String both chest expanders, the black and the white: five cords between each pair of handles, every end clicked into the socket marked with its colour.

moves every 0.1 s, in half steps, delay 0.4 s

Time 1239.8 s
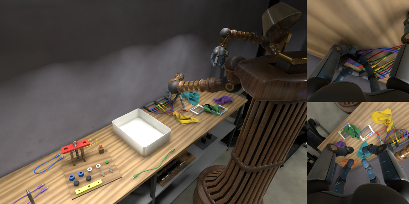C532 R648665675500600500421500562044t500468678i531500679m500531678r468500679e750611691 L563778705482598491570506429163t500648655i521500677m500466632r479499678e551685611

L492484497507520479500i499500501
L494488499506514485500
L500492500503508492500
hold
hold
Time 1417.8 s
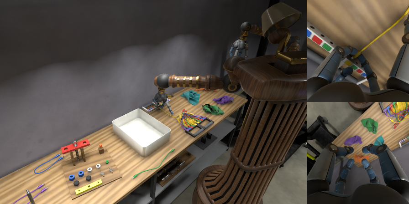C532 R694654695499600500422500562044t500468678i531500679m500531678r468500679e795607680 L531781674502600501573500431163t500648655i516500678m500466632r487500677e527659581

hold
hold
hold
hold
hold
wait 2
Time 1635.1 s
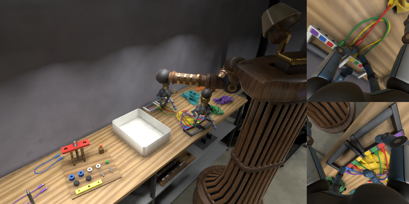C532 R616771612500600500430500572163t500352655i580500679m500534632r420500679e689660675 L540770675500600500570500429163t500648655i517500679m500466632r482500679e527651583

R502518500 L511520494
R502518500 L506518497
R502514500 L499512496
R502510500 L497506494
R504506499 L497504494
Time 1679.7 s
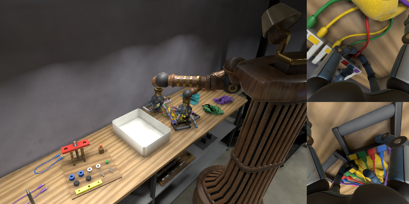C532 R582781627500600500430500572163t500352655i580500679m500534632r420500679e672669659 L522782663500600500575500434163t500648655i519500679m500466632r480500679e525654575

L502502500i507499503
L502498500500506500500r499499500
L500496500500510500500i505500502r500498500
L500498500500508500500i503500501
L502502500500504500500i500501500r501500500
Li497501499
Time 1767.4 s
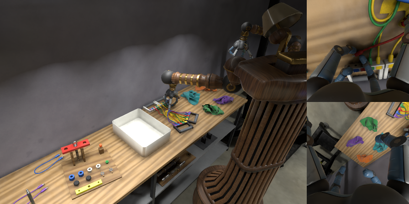C532 R694654693500600500431500572163t500352655i580500679m500535632r420500679e796605678 L557781691499600500481500402163t500648655i520500679m500466632r480500679e536661601

Li500500501
hold
Li500500502
hold
Li501500501
Li503500500
Li504501500
L499498496500504500500i505501499
L499494494500510500500
L497492492500518500500i502500500
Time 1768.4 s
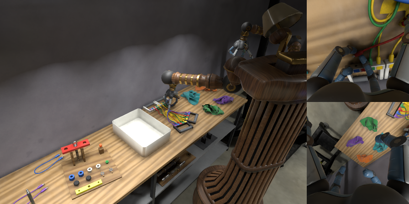C532 R695654693500600500431500572163t500352655i580500679m500535632r420500679e796605678 L557782691500600500480500402163t500648655i519500680m500466632r481500679e536662601

L497494490500522500500i498499501
L499500492500516500500
L499502496
L500502498
hold
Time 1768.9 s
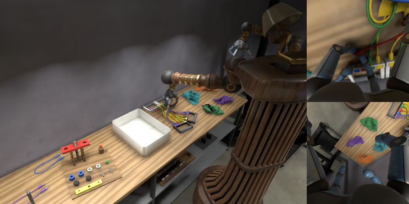C532 R694654693500600500431500572163t500352655i580500679m500535632r420500679e796605678 L557781690500600500471500404163t500648655i523501679m500466632r481500679e536661600

Li499500499
Li498500499
hold
hold
Li501500500
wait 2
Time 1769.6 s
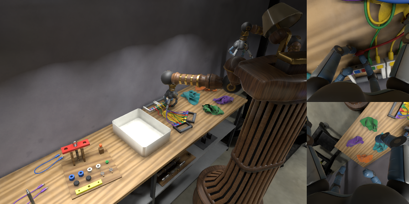C532 R694654693500600500431500572163t500352655i580500679m500535632r420500679e796605678 L556782689500600500467500406163t500648655i519500678m500466632r481500679e535662599

Li488500496r513500495
hold
Li488500495r513500494
Li486500493r515500492
Li486500492r515500491
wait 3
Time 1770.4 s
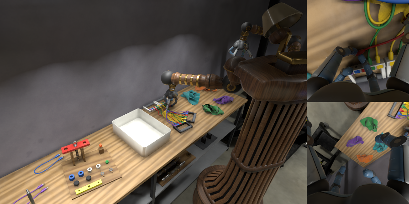C532 R694654693500600500431500572163t500352655i580500679m500535632r420500679e796605678 L556782689500600500467500406163t500648655i515500678m500466632r486500677e535662599

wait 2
L502490498
L502482498
L500478498
L502480498e501488506
L502486500
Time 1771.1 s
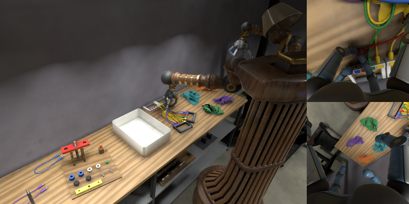C532 R694654693500600500431500572163t500352655i580500679m500535632r420500679e796605678 L556782689500600500467500406163t500648655i515500678m500466632r487500677e535662599

hold
hold
hold
hold
hold
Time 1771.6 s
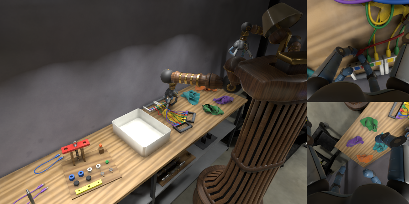C532 R694654693500600500431500572163t500352655i580500679m500535632r420500679e796605678 L556778689500600500467500406162t500648655i515499678m500466632r487500677e534658599

hold
L502486498
L498474500500502502500
L484474513501496504500
L470480527501490508500
L461490536501488510500e520498538
L459500536501488510500e522504539
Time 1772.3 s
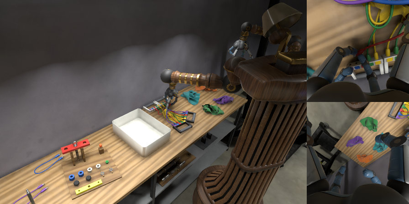C532 R694654693500600500431500572163t500352655i580500679m500535632r420500679e796605678 L556776689500600500467500406162t500648655i515499678m500466632r487500677e534658599

L471508524501490506500
L487510510
L498504502503500504500
L502500498
hold
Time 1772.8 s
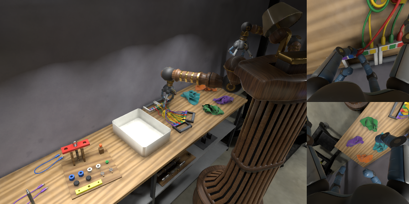C532 R694655693500600500431500572163t500352655i580500679m500535632r420500679e796605678 L546773698493600501476499403163t500648655i515499678m500466632r487501677e537656604

hold
hold
L502498500500498500500
hold
hold
hold
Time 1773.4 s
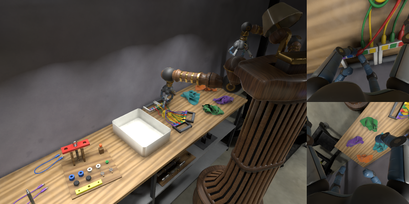C532 R694654693500600500431500572163t500352655i580500679m500535632r420500679e796605678 L545775698491600502477500403163t500648655i515499678m500466632r487501677e537657605

L502498498500508500500
L502500500498512502500
L504502499498510502500
L504502499500506502500
L502504498
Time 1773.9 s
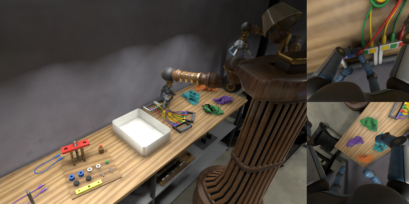C532 R694654693500600500431500572163t500352655i580500679m500535632r420500679e796605678 L545775699491600502475499403163t500648655i515499678m500466632r487501677e537657605

L502506498500500502500
L502508498
L502510500500500502500
L502512500500500502500
L502512498500500502500
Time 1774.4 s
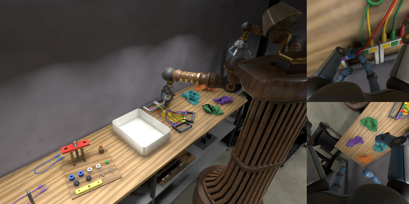C532 R695654693500600500431500572163t500352655i580500679m500535632r420500679e796605678 L546776699490599502471499404163t500648655i515499678m500466632r487502677e538657605

L502514498r514497492
hold
hold
L500508498
L502500498
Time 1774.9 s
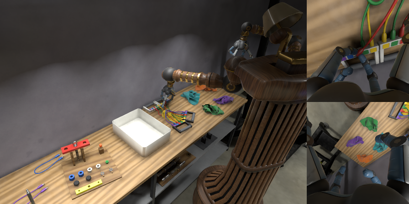C532 R695654693499600500431500572163t500352655i580500679m500535632r420500679e796605678 L546776699488599502471498404163t500648655i514500677m500466632r487503676e538658606

L502494498
L502490498e503492510
L502490498
hold
hold
hold
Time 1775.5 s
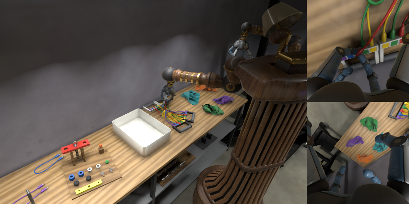C532 R694655693500600500431500572163t500352655i580500679m500535632r420500679e796605678 L546775699488599502471498404163t500648655i515499677m500466632r487502677e538657606

hold
Lr514499492
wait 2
L502502498500498500500
L500506498
L502506498502498502500
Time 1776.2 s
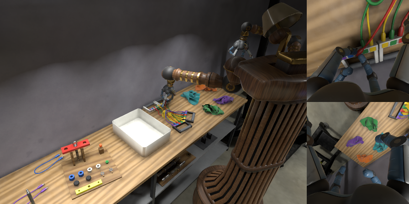C532 R694654693500600500431500572163t500352655i580500679m500535632r420500679e796605678 L546774699488599502471498404163t500648655i515499677m500466632r487501677e538656606

L502504500
L502506498500500502500
L502510498500500502500
L502512500500500502500
L502514500500500502500
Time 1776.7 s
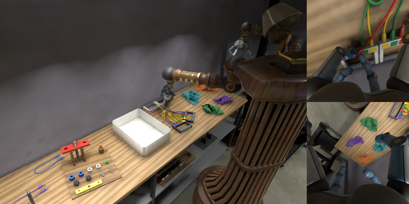C532 R694654693500600500431500572163t500352655i580500679m500535632r420500679e796605678 L546776699488599502472499404163t500648655i515499677m500466632r487502677e538656606

L502516498500500502500
L502518498
L502518498
L502520498500500502500
hold
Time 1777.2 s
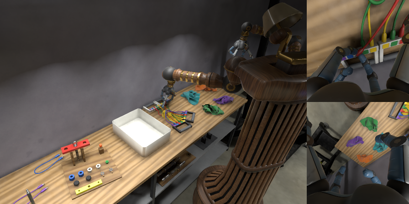C532 R695654693499600500431500572163t500352655i580500679m500535632r420500679e796605678 L546776699486599503472499404163t500648655i514500677m500466632r487503677e538657606

hold
L501510496
L501502496
L502496498
L502490498
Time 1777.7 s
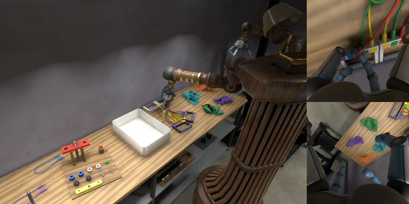C532 R695654693499600500431500572163t500352655i580500679m500535632r420500679e796605678 L546776699484599503472499404163t500648655i514500677m500466632r487503676e539657607

L502490498
L502492498
hold
hold
hold
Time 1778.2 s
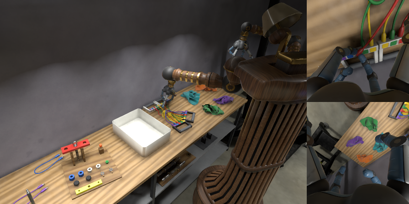C532 R694655693500600500431500572163t500352655i580500679m500535632r420500679e796605678 L546775699484599503472498404163t500648655i515499677m500466632r487502677e538656606

hold
hold
L502500498499500496500
L500502498499498492500
L500504498
L502506498500500500500
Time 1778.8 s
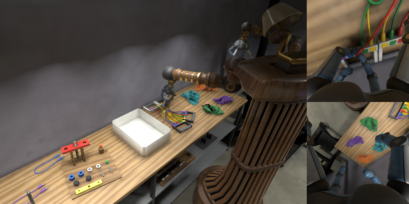C532 R694654693500600500431500572163t500352655i580500679m500535632r420500679e796605678 L546775699484599503472499404163t500648655i515499678m500466632r487502677e538655606

L504506499
L504506499500500502500
L504508497
L502512498500500502500
L502514498500500502500e508506511
